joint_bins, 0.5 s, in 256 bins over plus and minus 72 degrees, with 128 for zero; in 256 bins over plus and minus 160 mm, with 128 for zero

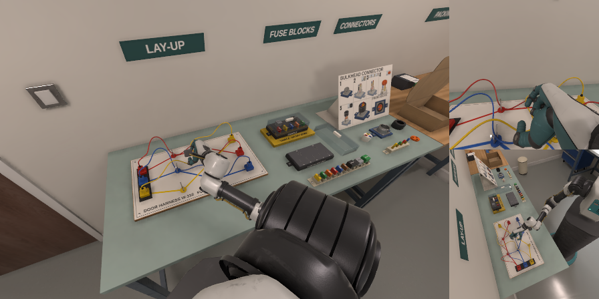R joints -9 27 104 -14 -40 89, 490 -397 97, 64 20 -74, 55 -79 26, 18, tips 17 24 106, 17 69 107, 7 44 74, -10 40 66, -21 39 60. Torso joints 435. Base. Head -52 45. Camera 40 -68 680, 43 -55 -71, -79 -62 0

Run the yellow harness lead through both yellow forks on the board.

128 125 121 123 135 130 36 128 131 128 128 126 127 128 128 128 128 128 128 128 128 128 128 128 128 128 128 128
